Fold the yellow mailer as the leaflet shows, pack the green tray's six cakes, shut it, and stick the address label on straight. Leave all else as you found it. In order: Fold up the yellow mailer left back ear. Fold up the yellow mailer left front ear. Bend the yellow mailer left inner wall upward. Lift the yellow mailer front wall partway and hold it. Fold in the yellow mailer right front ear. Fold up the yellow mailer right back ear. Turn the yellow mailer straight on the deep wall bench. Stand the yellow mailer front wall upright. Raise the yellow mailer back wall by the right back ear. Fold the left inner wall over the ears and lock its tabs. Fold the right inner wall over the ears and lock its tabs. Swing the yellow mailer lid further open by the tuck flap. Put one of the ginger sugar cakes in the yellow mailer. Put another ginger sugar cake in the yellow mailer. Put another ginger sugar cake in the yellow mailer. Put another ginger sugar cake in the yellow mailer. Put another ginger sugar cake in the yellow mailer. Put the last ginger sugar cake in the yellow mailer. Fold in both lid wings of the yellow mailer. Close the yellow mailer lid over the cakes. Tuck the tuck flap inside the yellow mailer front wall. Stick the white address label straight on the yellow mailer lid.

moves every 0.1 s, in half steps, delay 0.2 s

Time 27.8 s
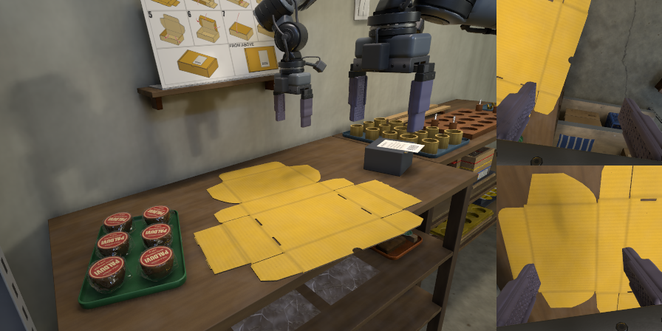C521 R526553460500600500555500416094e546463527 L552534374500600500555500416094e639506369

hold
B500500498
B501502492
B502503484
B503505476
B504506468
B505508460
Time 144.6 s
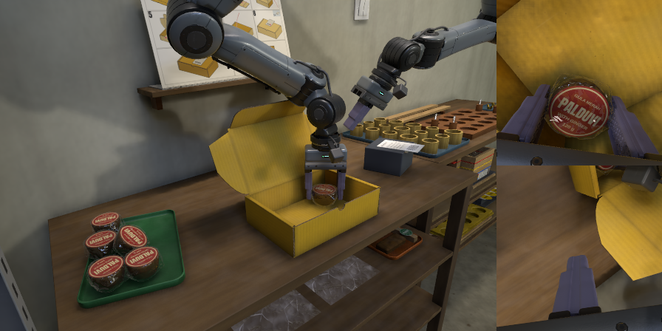C521 R564558459446584506422452461000e677499490 L541593425500600500401500516065e476490402

L500396500e481460522
L492376495500500500513e474428545
L451418471e450426491
L409478441e431442409
L390506423e429450356
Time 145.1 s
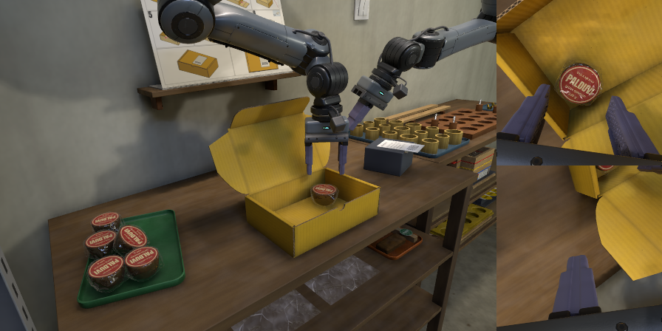C521 R564558459446584506422452461000e677498490 L541576424500600501401500516065e472480406

L388510424e444446339
L392510429e466442340
L392508429e484438342
L391508427e502440352
L391510431e517450365
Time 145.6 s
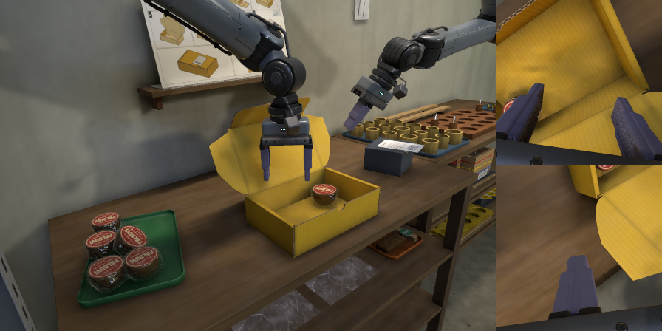C521 R564558459446584506422452461000e677498490 L513571406500600500401500515078e456465370

L385510449e523462394
L380508471
L375506500
L374504525
L375504534
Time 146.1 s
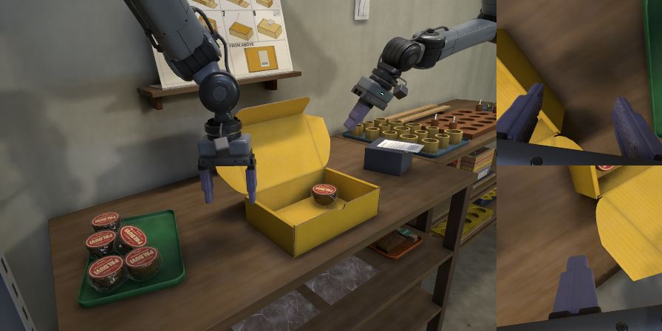C521 R564558459446584506422452461000e677498490 L482574390500600500401500516078e460452339

L373504535
L374504532
L374504532e484506557
L374504532e485508563
L375508531e487516574
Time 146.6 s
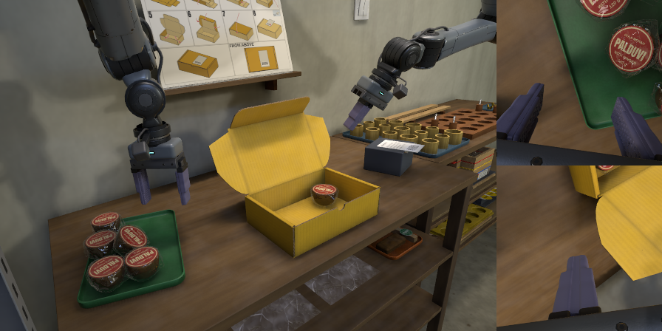C521 R564558459446584506422452461000e677498490 L447575397501600500401501516078e458452346

L386526522
L398544514
L435536505
L477514500
L495504496
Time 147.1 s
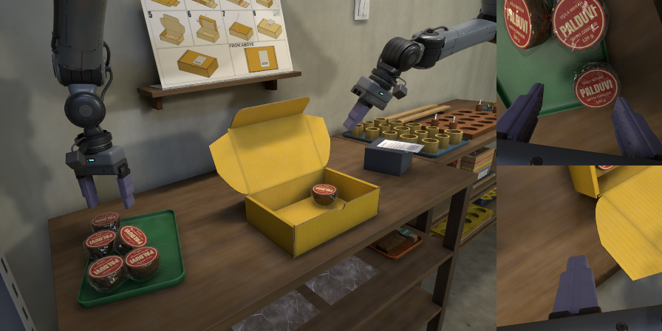C521 R564558459446584506422452461000e677498490 L415580404501600500401501516078e455459367

hold
L500502500
L502520499
L502544496
L503548498
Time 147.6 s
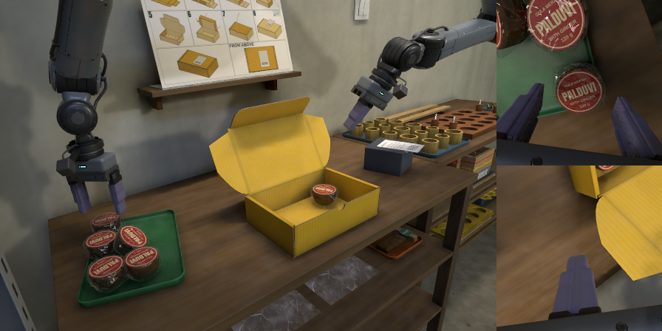C521 R564558459446584506422452461000e677498490 L412582404500600500401500516078e456462370

L503538501
L498522501
L499512498500500500497
L499504498
hold
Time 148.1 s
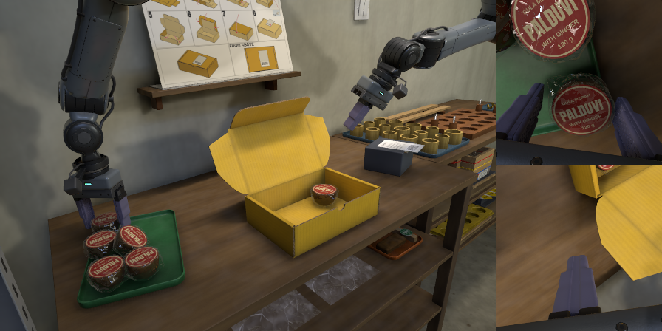C521 R564558459446584506422452461000e677498490 L412592404500600500401500516078e458470376

hold
L500500500500500500497
L500500500500500500497
hold
L500500500500500500497
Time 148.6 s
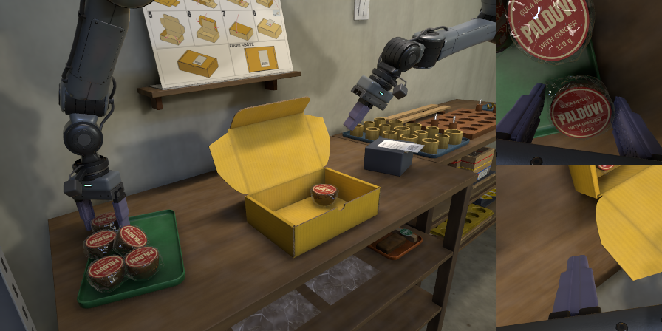C521 R564558459446584506422452461000e677498490 L412593404500600500401500516074e459470376

hold
L500500500500500500497
hold
L500500500500500500497
hold
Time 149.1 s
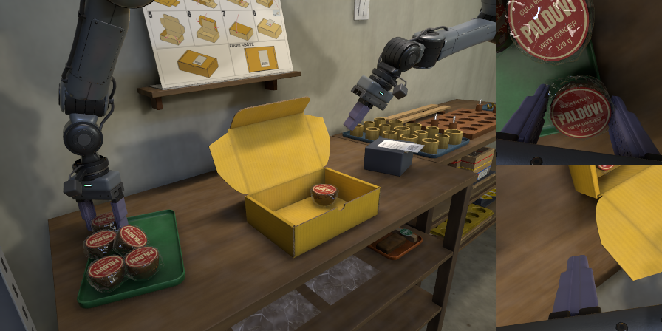C521 R564558459446584506422452461000e677498490 L412593404500600500401500516066e459470376

L500500500500500500497
hold
L500500500500500500497
hold
L500500500500500500497
L500496500
L500456500500500500497
L502406499
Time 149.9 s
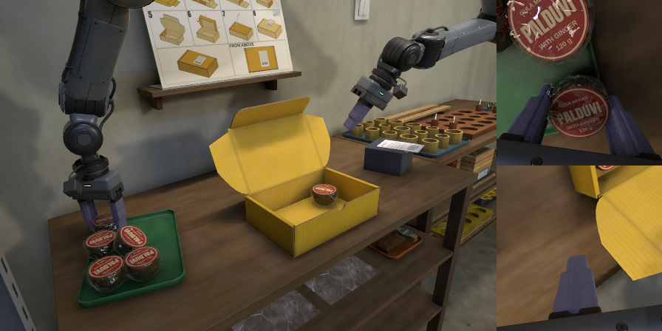C521 R564558459446584506422452461000e677498490 L412593404500600500401500516059e459470376

L528400487e479416417
L570430473e492434404
L608466461e505458402
L620486458e515476411
L620494458e517480426
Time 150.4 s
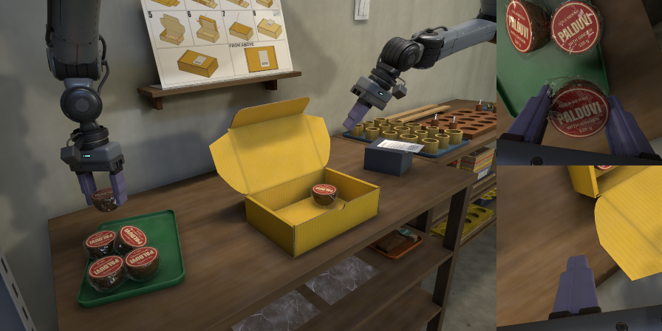C521 R564558459446584506422452461000e677498490 L419575401500600500401500516059e455455359

L622496457
L622494457
L623494456
L622496457
L622496457
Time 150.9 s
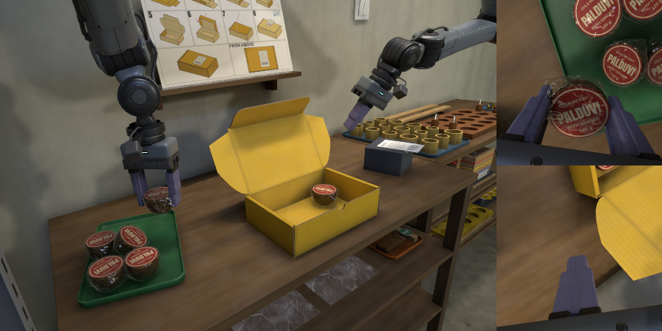C521 R564558459446584506422452461000e677499490 L449573391500600500401500516059e460449338

L622496457
L620494458
L619496480
L620498507
L616502538
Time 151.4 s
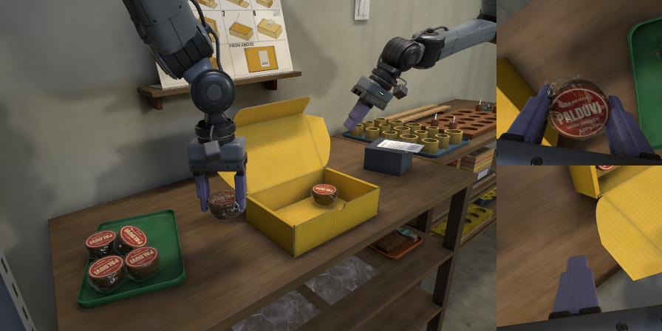C521 R564558459446584506422452461000e677499490 L486571378500600500401500516059e465448327

L612504558
L609504569
L608502571
L608502571e525602680
L609504569e552598685
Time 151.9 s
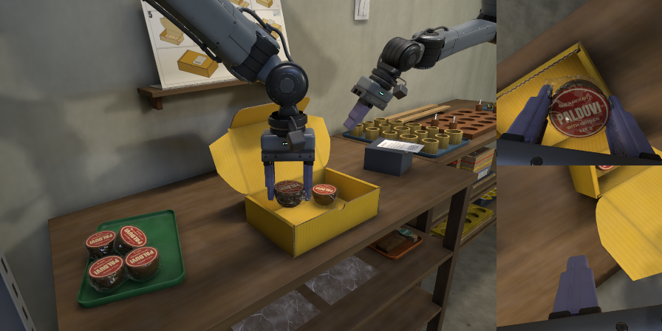C521 R564558459446584506422452461000e677499490 L517572389500600500401500516059e459465350

L605504569e574582678
L599504563e587562658
L574500546e572538608
L536498520
L506500501
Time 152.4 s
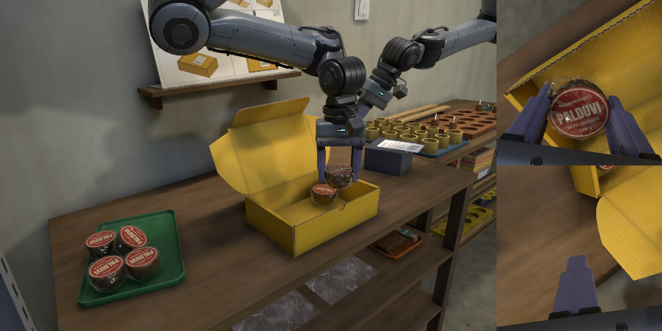C521 R564558459446584506422452461000e677499490 L544573406500600501401500516059e474489397

hold
hold
L500528500e501498497
L500558500e499506487
L498568501e498512475
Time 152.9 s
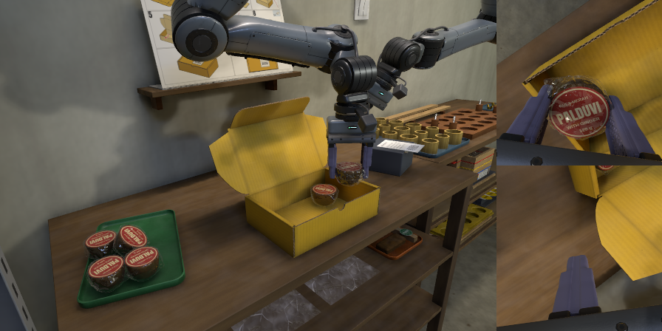C521 R564558459446584506422452461000e677499490 L550573410500600500401500516059e478491403

L500564500e502514477
L499552498
L498538501
L500524500
L500514500500500500506
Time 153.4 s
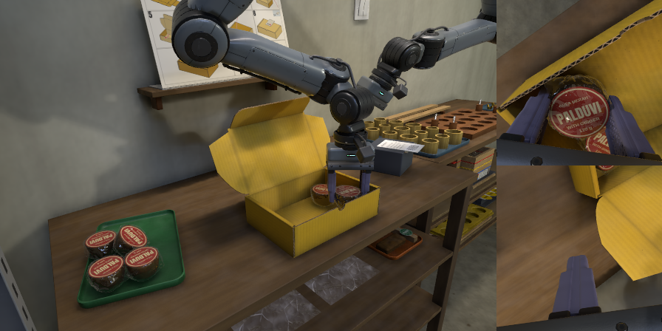C521 R564558459446584506422452461000e677499490 L551588410500600500401500516059e479494398

hold
hold
hold
hold
hold
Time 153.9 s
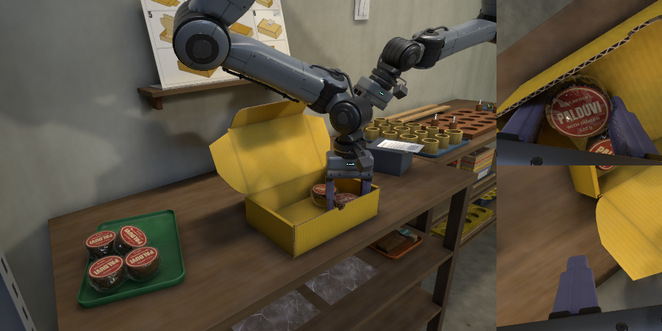C521 R564558459446584506422452461000e677499490 L550593410500600500401500516065e479495398

L500470500
L500436500e493486511
L500396500e494472539
L495376496500498500513e494440584
L455420474498484501500e460426534
L413478448498470501500e420434425
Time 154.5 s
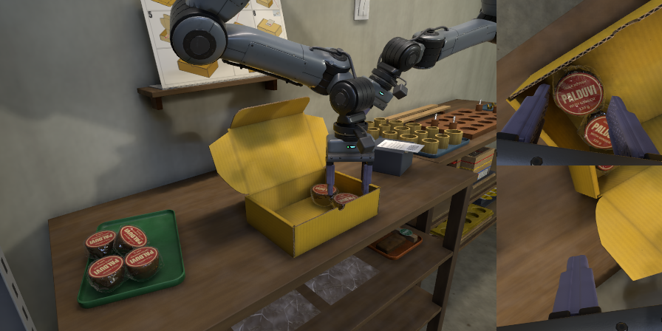C521 R564558459446584506422452461000e677498490 L551579410501600500401501516065e478492401

L394506429498464501500e408442345
L396508428498464501500e422434315
L399508436500464500500e448422308
L400508438500464500500e477420312
L399508436500462500500e506426314
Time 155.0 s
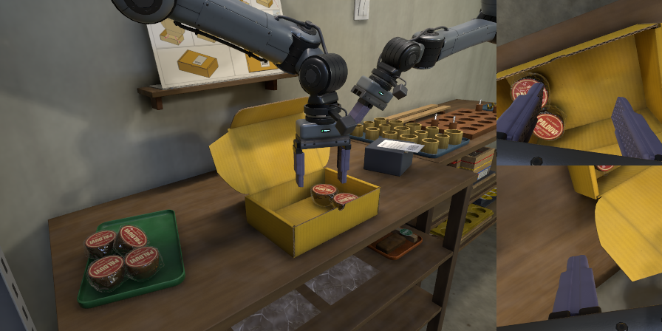C521 R564558459446584506422452461000e677498490 L530570397500600500400500490078e460473380

L400508438502462499500e533434326
L395508438500464500500e539438362
L391508446500464500500
L386506477501462502500
L384506504501462502500
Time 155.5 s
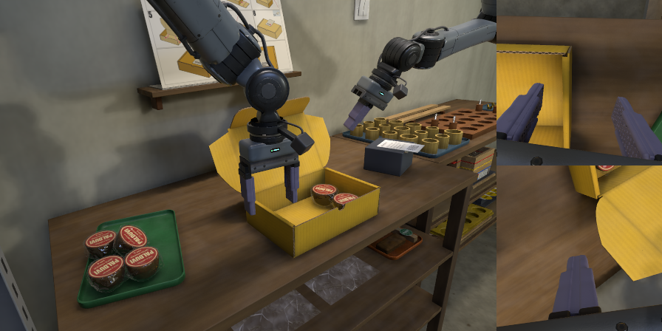C521 R564558459446584506422452461000e677498490 L502573379501600500410500456078e463454333

L382504519500464500500
L381504520500464500500
L380504519498464501500
L382504519498464501500
L382504522500464500500
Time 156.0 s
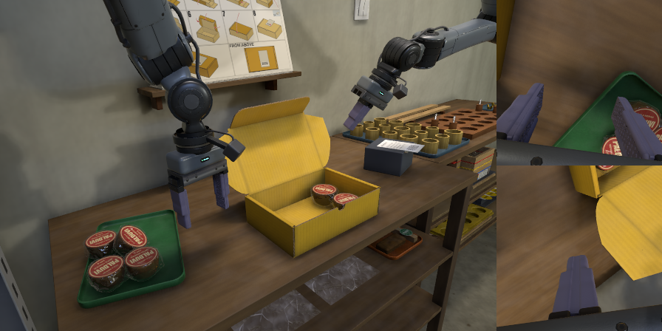C521 R564558459446584506422452461000e677498490 L474574378500600500428501430078e465448328

L381504520500464500500
L382504519500464500500
L384508518500462500500e478514559
L390528510499462503500e480526567
L402544502499466503500
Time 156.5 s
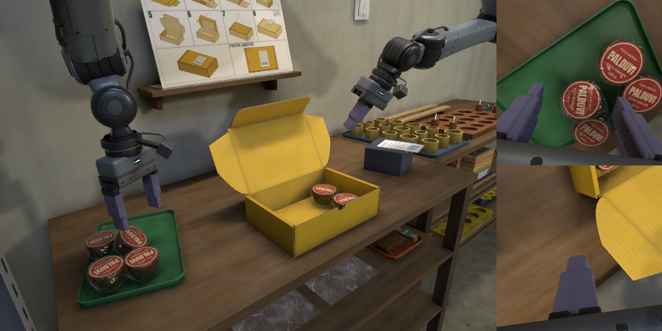C521 R564558459446584506422452461000e677498490 L437575383501600500460500409078e461452338

L446536496498480501500
L482514497
L498502497501498502500
hold
hold
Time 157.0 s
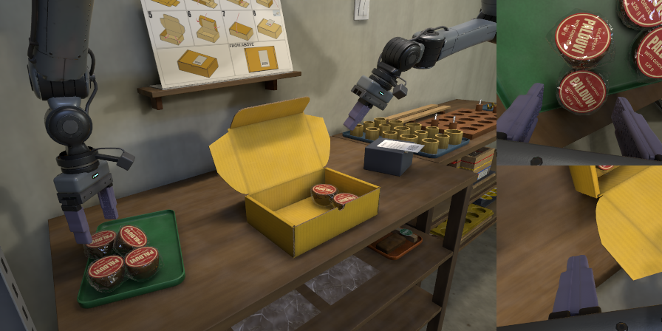C521 R564558459446584506422452461000e677498490 L418582385500600500482500402078e457459351

L503526498
L505550497
L505548497
L500534500
L498520501
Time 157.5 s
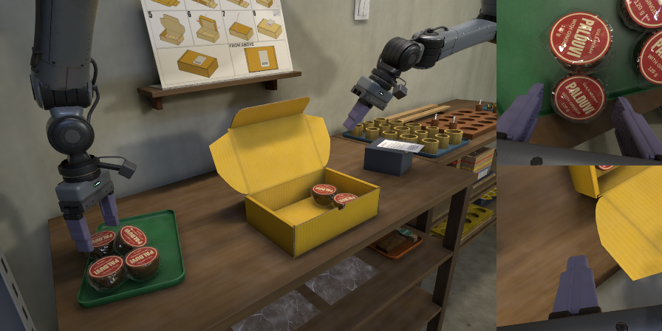C521 R564558459446584506422452461000e677498490 L418588384500600500483500401078e458462353

L500510500500500500497
hold
hold
hold
L500500500498500501497
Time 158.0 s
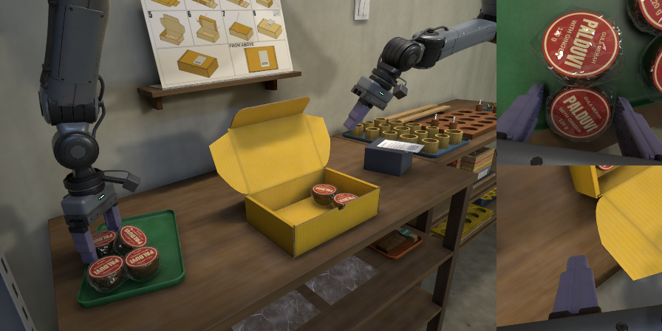C521 R564558459446584506422452461000e677498490 L418593384500600501483501401078e458466356

hold
L500500500500500500497
hold
L499500498500500500497
L500500500
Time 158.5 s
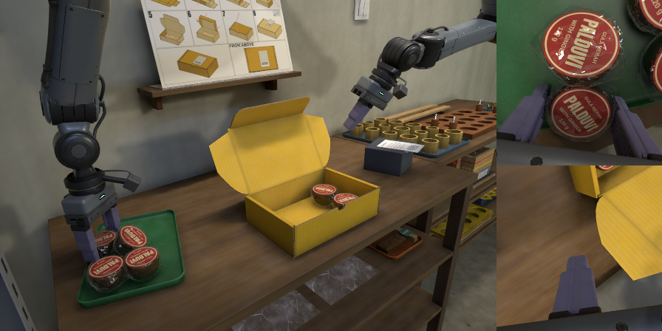C521 R564558459446584506422452461000e677498490 L418593384500600500483500401069e458466356

L500500500500500500497
hold
L500500500500500500497
hold
L500500500500500500497
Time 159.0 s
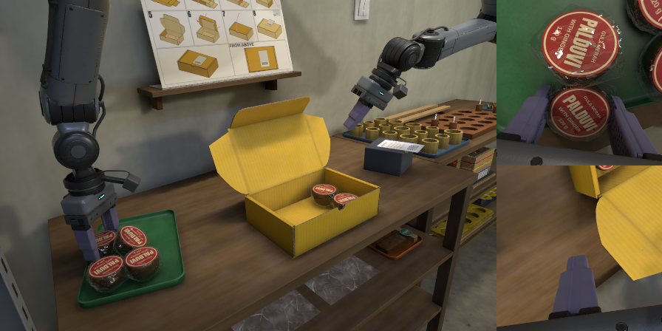C521 R564558459446584506422452461000e677498490 L418593384500600500483500401063e458466356

hold
L500492500500500500497
L500448500
L506406501500502500500
L533406500500514500500
L572434502499528498497
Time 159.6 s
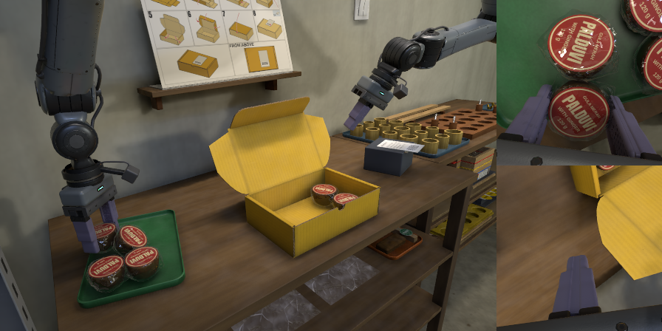C521 R565558459446584506422452461000e677498490 L419588384500600500483500401061e458462353

L605466505499540498500
L616486508502544499500
L620494507502546499500e510482470
L621496505500546500500
L620494507500546500500
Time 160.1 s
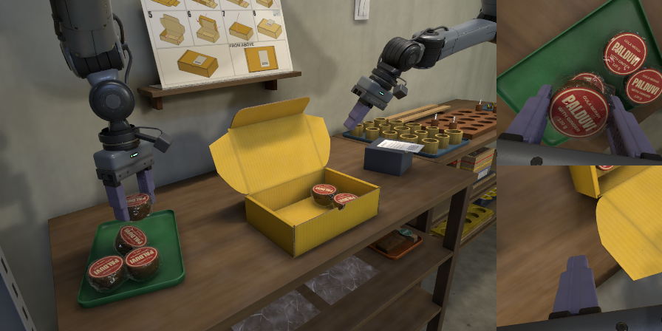C521 R564558459446584506422452461000e677498490 L442573385500600500453500412061e461451337

L621494505499546498500
L621494505499546498500
L621494509499546498500
L617498521500548500500
L612500536502548499500
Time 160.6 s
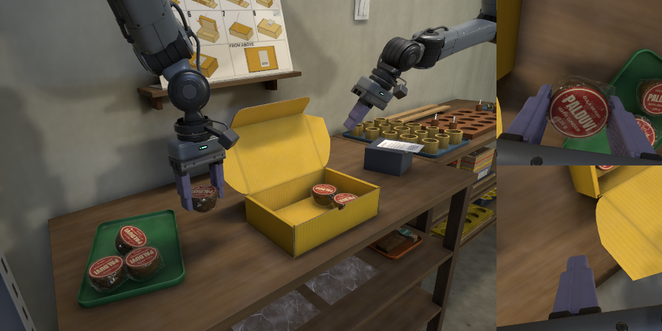C521 R564558459446584506422452461000e677499490 L475571387500600500419499441061e462450334

L607502554501546497500e477544588
L601504564499546498500e479554617
L599504568500546500500e490560631
L601504567500546500500e504562642
L601504567500546500500e520560648
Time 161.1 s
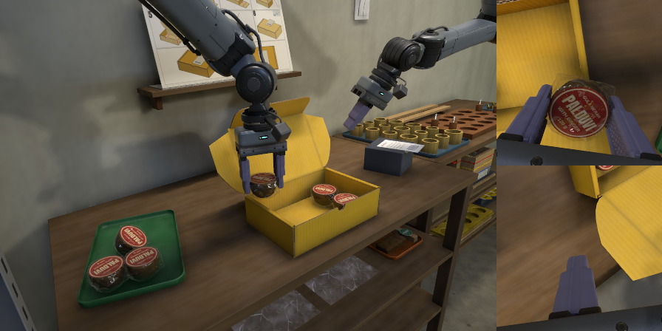C521 R564558459446584506422452461000e677498490 L505572401500600500402500482061e458461352

L594504564500542500500e533554640
L558502539499526498500
L519500512
hold
hold
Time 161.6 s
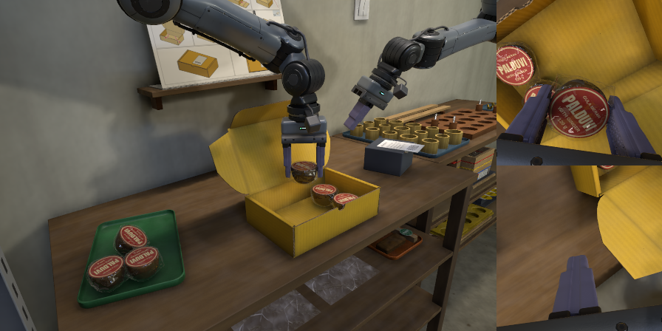C521 R565558460446584506422452461000e677498490 L527573415500600500401500515061e462475387

L501528502
L499558503
L499568498
L500564500e513526499
L500552500e511520503
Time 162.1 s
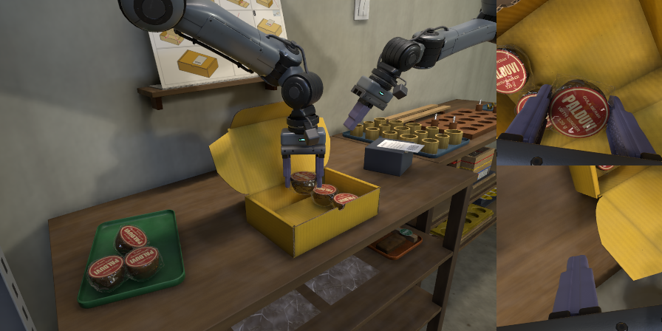C521 R564558459446584506422452461000e677498490 L526581415500600499401501515061e463478386

L500538500e510514501
L499524498
L499514498501500502507
L500504500
hold
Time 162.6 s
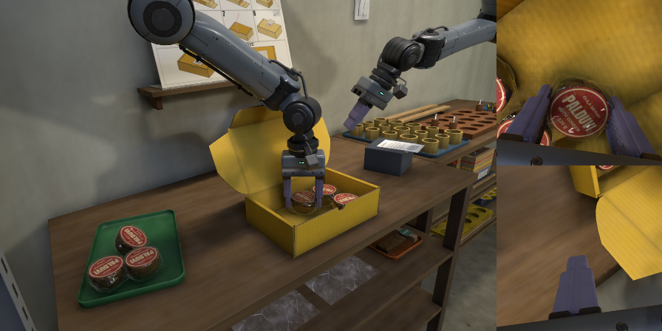C521 R564558459446584506422452461000e677498490 L526593415500600500401500515061e466483386

hold
hold
hold
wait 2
L500472500
L500436500
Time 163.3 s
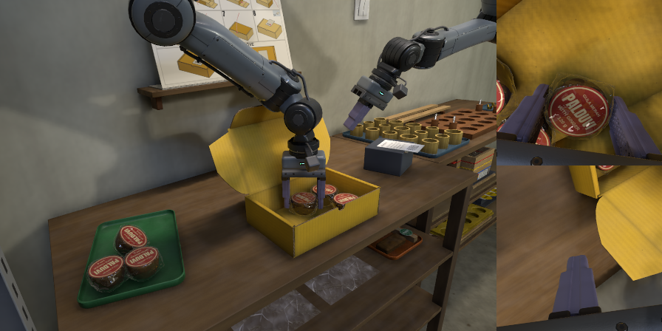C521 R564558459446584506422452461000e677498490 L526593415500600500401500515068e467484386

L500396500e475456506
L492376495499496498510e474444507
L460420473500478500500e466446453
L423480449498458501500
L409508434497450499500
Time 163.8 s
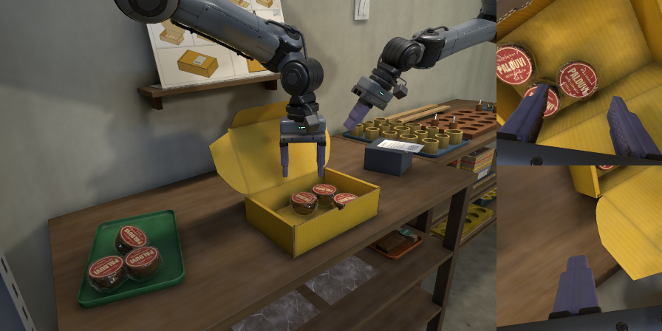C521 R564558459446584506422452461000e677498490 L525570415500600501401500512068e462475386

L408512435500448500500
L407512438500446500500
L407510438500446500500
L408510440500448500500
L406510441500448500500
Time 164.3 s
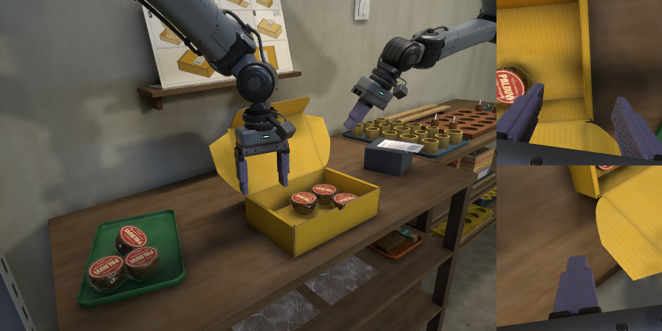C521 R564558459446584506422452461000e677499491 L503571399500600500405500469078e458462352

L403508447501448502500
L401508451501448502500
L401508451500448500500
L400506454500448500500
L400506454500448500500
